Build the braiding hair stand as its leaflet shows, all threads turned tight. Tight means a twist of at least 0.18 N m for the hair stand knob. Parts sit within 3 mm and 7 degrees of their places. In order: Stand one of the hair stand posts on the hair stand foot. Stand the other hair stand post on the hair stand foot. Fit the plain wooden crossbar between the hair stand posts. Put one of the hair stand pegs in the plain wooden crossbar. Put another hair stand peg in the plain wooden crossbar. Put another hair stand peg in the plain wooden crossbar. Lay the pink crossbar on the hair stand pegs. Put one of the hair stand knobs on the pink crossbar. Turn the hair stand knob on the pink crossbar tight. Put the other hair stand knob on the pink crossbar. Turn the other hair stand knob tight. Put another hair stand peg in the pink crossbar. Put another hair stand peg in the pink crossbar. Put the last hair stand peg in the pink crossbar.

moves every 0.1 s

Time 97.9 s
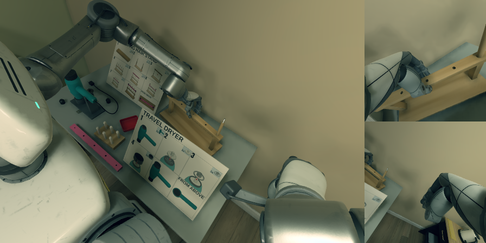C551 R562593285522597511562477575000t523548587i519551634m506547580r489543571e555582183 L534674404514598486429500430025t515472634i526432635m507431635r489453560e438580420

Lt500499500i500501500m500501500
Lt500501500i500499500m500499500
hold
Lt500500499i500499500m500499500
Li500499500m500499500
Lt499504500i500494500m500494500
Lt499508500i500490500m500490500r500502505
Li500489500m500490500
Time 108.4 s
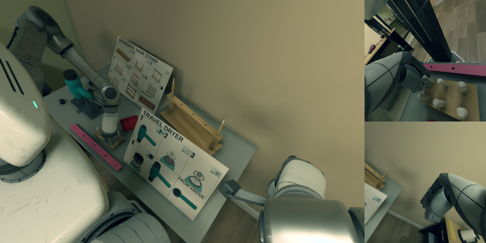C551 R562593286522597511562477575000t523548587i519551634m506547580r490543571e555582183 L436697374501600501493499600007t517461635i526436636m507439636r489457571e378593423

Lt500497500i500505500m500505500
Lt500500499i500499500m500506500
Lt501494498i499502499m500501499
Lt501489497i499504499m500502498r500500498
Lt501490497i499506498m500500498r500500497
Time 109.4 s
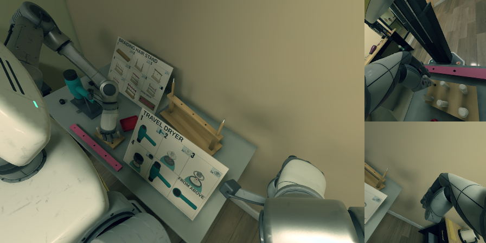C551 R562593286522597511562477575000t523548587i519551634m506547580r490543571e555582183 L436691374501600501493499600002t517458634i526437636m507443635r489456565e376589423

L500464500501496499500t501490497r500499497
L502455501503494497500t501490497i498508497m500502499r500499497
L504449501505493495500t501489496i498509497r500499497e474466485
L507445502507492494500t501489496
L511445504507491493500t501489496r500499499
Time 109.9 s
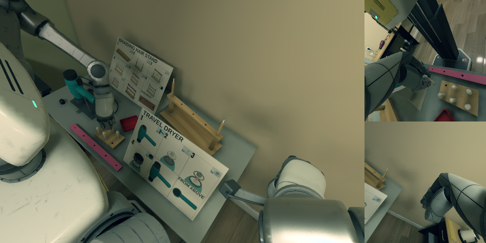C551 R562593285522597511562477575000t523548587i519551634m506547580r490543571e555582183 L439666375508599510480492598001t517458634i526437636m507444634r489455561e364574416

L515446507506489492500t500490497r500499499
L520448510505489491500t500490497i498510497
L524451512503489492500t500490497
L530455515501488494500t500489497m500501500
L535459518499488495500t500489497
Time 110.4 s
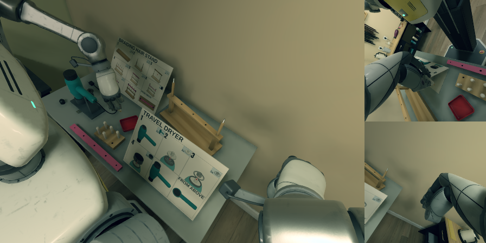C551 R562593285522597511562477575000t523548587i519551634m506547580r490543571e555582183 L451641382517597519460490591001t517458634i526437636m507444635r489454560e355565408

L541464520498488495500t500489496
L544471522497488495500t500490496e526491510
L547478523497488495500t500490496e531491512
L549484524498487495500t500490496m500500499
L550491525499487495500t500490496
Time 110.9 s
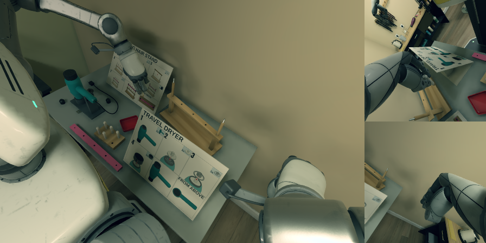C551 R562593286522597511562477575000t523548587i519551634m506547580r490543571e555582183 L475628395520596518441497580001t517458634i526437636m507444634r489454560e368561414

L551497525499488494500t500490497
L551504525497488496500t500490497
L551510525495488499500t500490497
L550516525494488502500t500490497i497510496m500500501
L549521524493489505500t500490497
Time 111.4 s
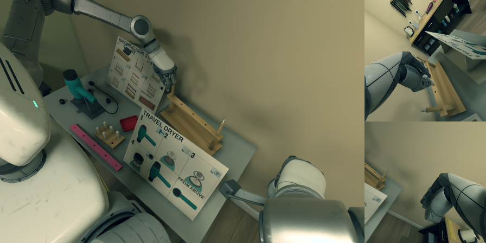C551 R562593286522597511562477575000t523548587i519551634m506547580r490543571e555582183 L501633408517598513425504566002t517458634i526437636m507443634r489454560e390564421

L546528523492489507500t500490496
L543534521492490509500t500490496e558518505
L536539518493491509500t500490497
L527542514495492507500t500490497
L517539509498493504500t500490497m500499500
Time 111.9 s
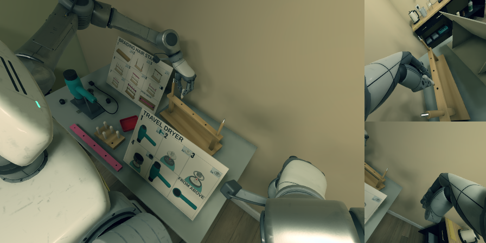C551 R563593285522597511562477575000t523548587i519551634m506547580r489543571e555582183 L519651418501600501416500554002t517458634i526437636m507444635r489454560e416574425

L508531504500495502500t500489496
L502519501500497500500t500490496
L499509501t500490497
Lt499490497i499510497
L499500500t499490497
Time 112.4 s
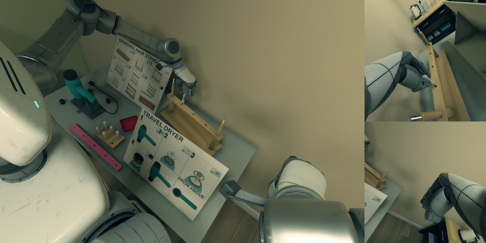C551 R562593285522597511562477575000t523548587i519551634m506547580r490543571e555582183 L520658418500600501414500550002t517458634i526437636m507443634r489454560e420579425

Lt499490497i498511496
Lt499490497
Lt499490497
Lt499490496
Lt499490496
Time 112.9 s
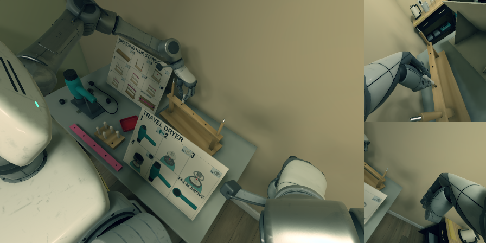C551 R562593285522597511562477575000t523548587i519551634m506547580r490543571e555582183 L520659418500600501414500550002t517458634i526437636m507443634r489454560e420579425

L498499500t499490496
Lt499490497
Lt499490497m500499501
Lt499490497
Lt499490497
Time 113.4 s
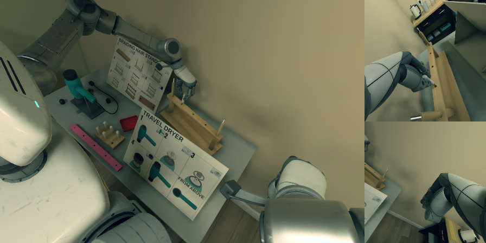C551 R562593285522597511562477575000t523548587i519551634m506547580r490543571e555582183 L520658418500600501414500550002t517458634i526437636m506443635r489454560e420579425

L498500500t499490496
L496501502497500498500t499489496
L494502504494500497500t499490496
L494503505494500496500t499491497i498509497
L495503504496500497500t498493498i498508497
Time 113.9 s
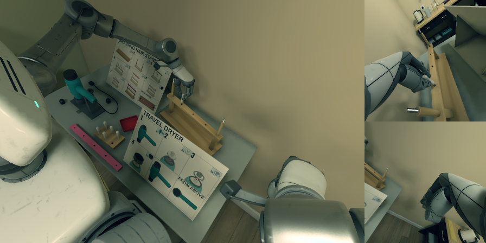C551 R562593285522597511562477575000t523548587i519551634m506547580r490543571e555582183 L519660420504600494414506550002t517458634i526437636m506443635r489454560e417583426

L497502502t498493498
L499500500t498493498
Lt499492498
Lt499492498i498507498r500500501
Lt499492498
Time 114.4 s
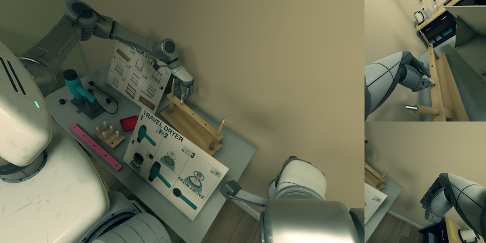C551 R562593285522597511562477575000t523548587i519551634m506547580r490543571e555582183 L518660420505600493414507550003t517459635i526437636m506443635r489454561e416585426

Lt499492498
Lt498492497
L499500500t498492497
L500500501t498492497i498508497r500500499
Lt498492498i498509497
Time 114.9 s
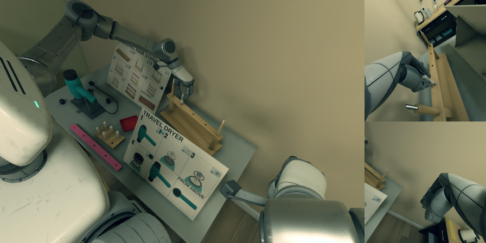C551 R562593285522597511562477575000t523548587i519551634m506547580r490543571e555582183 L519660420505600493414507550003t517459634i526437636m506442635r489454561e416585426

L499500500t498492498
L498502499t498491497
L498502499t498491497
L499502499t498491497
L499503500t498492497
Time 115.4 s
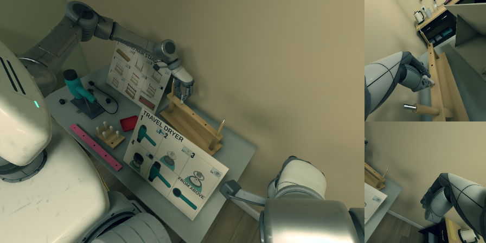C551 R562593285522597511562477575000t523548587i519551634m506547580r490543571e555582183 L519662420505600493414507550003t517459635i526437636m506442635r489454560e416586426

Lt498492497
Lt498491497
L499499499t498491497
Lt498491497
Lt498491497
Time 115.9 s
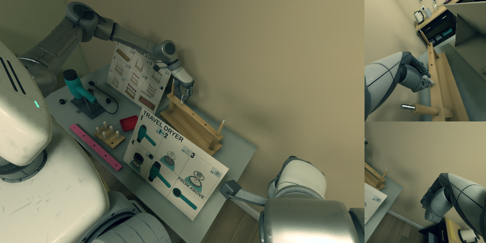C551 R562593285522597511562477575000t523548587i519551634m506547580r490543571e555582183 L519662420505600493414507550003t517459634i526437636m506442635r489454560e416586426

Lt498491497
Lt498491497
L499501498502500500500t498492497
L499503497503500501500t498492497
L499504498t497492497
L499504499t497491498i499508497
L499503500501500500500t497491498
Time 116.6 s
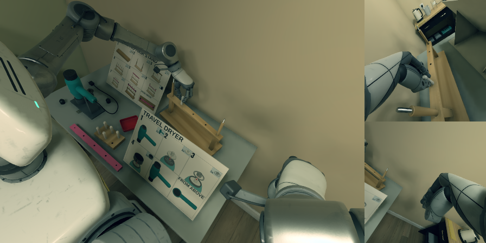C551 R562593285522597511562477575000t523548587i519551634m506547580r490543571e555582183 L519664420503600496414505550003t517459634i526438636m506442635r489454560e417586426

Lt497491497
Lt497491497
Lt497491497
Lt497492497
Lt497492497
Lt498494498i498506498
Lt499498500i499502500
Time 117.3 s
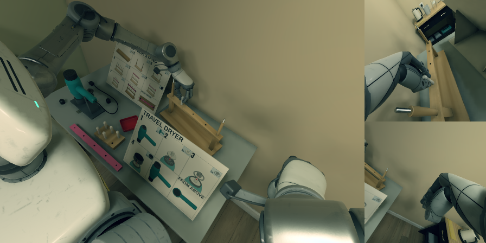C551 R562593285522597511562477575000t523548587i519551634m506547580r490543571e555582183 L519664420503600497414505550003t517459634i526438636m506442635r489454560e417586426

Lt500500501i500499500
Lt500501500m500499500
Li500499499m500498500
Lt500501499i500499500m500498500
Lt500503499i500497500m500496500
Lt499506500i500493500m500491500r500501503
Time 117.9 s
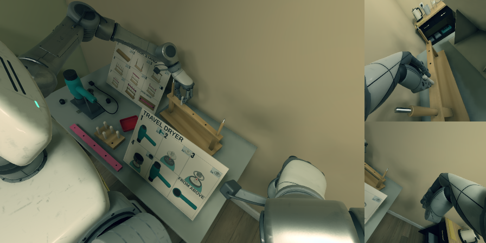C551 R562593285522597511562477575000t523548587i519551634m506547580r490543571e555582183 L519664420503600497414505550008t517461634i527435636m506440635r489454560e417586426

Lt499509500i499491500m500489500r500502506
Lt498509500i499491500m500489500r500503507
Li499496500r500502507
Lr500501505
Li500501500
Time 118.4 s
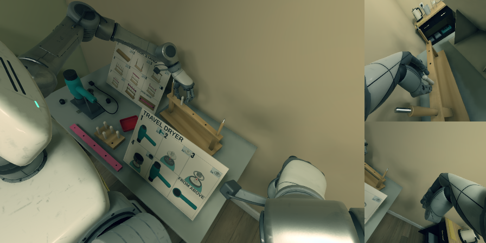C551 R562593285522597511562477575000t523548587i519551634m506547580r490543571e555582183 L519664420503600497414505550030t515472634i525425636m507426635r489457569e417586426

hold
L498498499r500500501
L498489500
L498479501
L498469500501501499500
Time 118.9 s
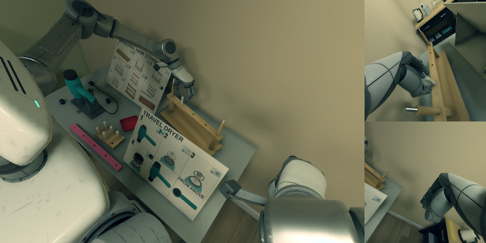C551 R562593285522597511562477575000t523548587i519551634m506547580r489543571e555582183 L519659420504600497414505550030t515472634i526426636m507426635r489457571e417583426

L495464498501503499500
L487457495504506496500
L477455491507508494500
L465458486510509492500
L456466482512510492500
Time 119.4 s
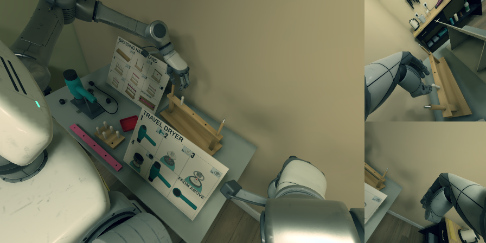C551 R562593285522597511562477575000t523548587i519551634m506547580r490543571e555582183 L509638416514599509421505561030t515472634i526426636m507426635r489457571e404570424

L449477480512511493500
L446486478511511495500
L445495478508512498500
L446501478505513502500
L446507479503513505500
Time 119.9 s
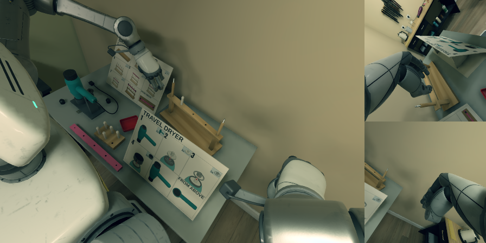C551 R562593285522597511562477575000t523548587i519551634m506547580r490543571e555582183 L482634404522595521436498576030t515472634i526426636m507426635r489457571e377564418

L447511479502513506500
L448515479502513506500
L448518479502514507500e473501488
L450522479502513507500e476502489
L452526480501513507500e478504490
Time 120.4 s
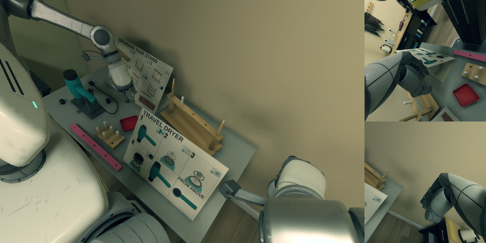C551 R562593285522597511562477575000t523548587i519551634m506547580r490543571e555582183 L456643393517596521455489589030t515472634i526426636m507426635r489457571e360565411

L453530481500513507500
L455533482499513508500
L458536484496513509500
L462539486493512510500
L466544487491511510500
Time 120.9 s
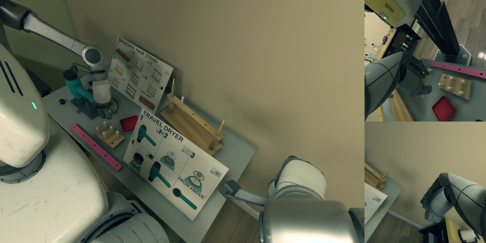C551 R562593285522597511562477575000t523548587i519551634m506547580r490543571e555582183 L435661384508599512478490597030t515472634i526426636m507426635r489457571e354570409

L471547489491510509500
L478547492492509507500
L485544494494508504500e522520516
L491535496497506502500
L496524498499504501500
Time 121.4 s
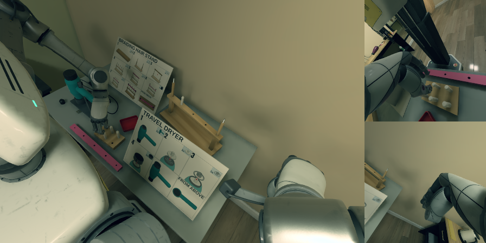C551 R562593286522597511562477575000t523548587i519551634m506547580r490543571e555582183 L426683381500600500492500600030t515472634i526426636m507426635r489457571e362580416

L498512499
L499504499
L499500499
hold
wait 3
L500500499
